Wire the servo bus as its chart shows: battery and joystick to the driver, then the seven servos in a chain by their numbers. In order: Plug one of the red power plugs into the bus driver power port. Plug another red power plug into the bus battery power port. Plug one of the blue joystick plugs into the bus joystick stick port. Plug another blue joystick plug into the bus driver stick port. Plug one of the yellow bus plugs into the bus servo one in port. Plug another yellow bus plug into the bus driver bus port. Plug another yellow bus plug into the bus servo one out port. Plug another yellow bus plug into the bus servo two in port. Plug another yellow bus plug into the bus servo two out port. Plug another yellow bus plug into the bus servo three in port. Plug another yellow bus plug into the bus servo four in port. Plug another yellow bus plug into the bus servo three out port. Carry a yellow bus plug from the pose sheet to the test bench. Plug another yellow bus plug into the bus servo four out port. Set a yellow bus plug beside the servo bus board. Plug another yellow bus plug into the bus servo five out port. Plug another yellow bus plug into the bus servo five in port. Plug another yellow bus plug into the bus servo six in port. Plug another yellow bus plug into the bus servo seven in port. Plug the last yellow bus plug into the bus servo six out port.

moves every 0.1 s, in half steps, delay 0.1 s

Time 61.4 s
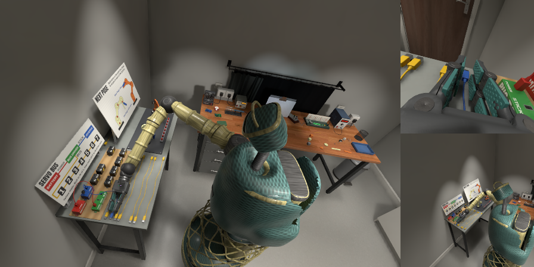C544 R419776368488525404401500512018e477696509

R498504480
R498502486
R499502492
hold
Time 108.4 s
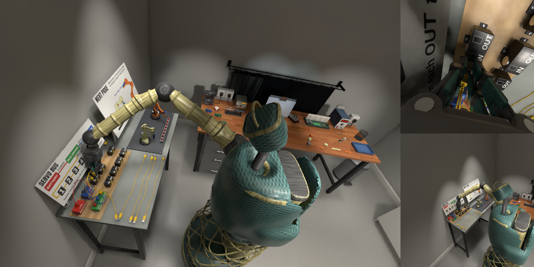C544 R377767423498597474600500491013e473658488

R500518498
R500522498
R500524498
R498502500500500500500
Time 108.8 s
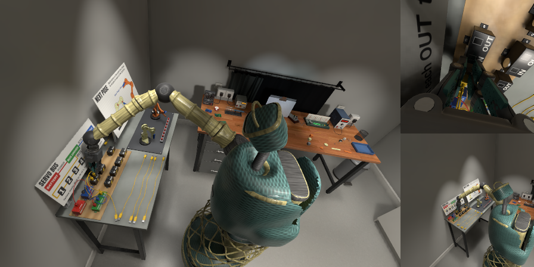C544 R377769423497596474600500491013e473659488

R500500498
hold
R500502498502500500500
hold
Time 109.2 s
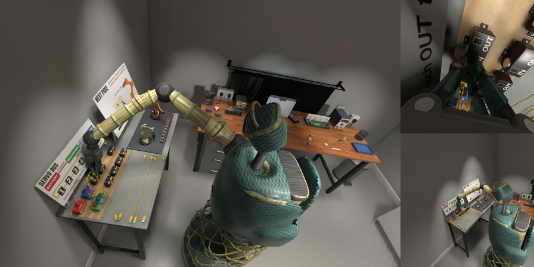C544 R377769423497596474600500491013e473659488

hold
hold
R500504498
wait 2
R500506498
R500510498
R500514498
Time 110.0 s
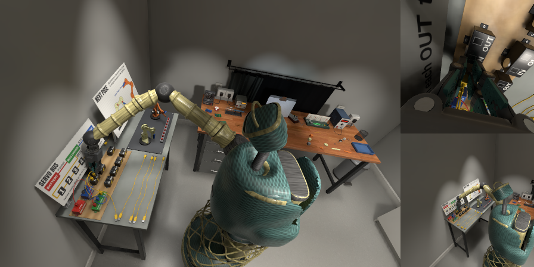C544 R377769423497596474600500491013e473659488

R500516498502500498500
R500520498
R500524498
R500526498
